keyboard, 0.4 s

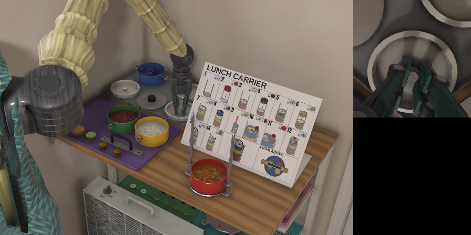R 39 1096 1581, 0 100 1, 100 0 -7, 15. Base. Camera 1985, 1 59 81, 100 -2 0

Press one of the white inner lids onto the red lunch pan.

> r25 s1 x15
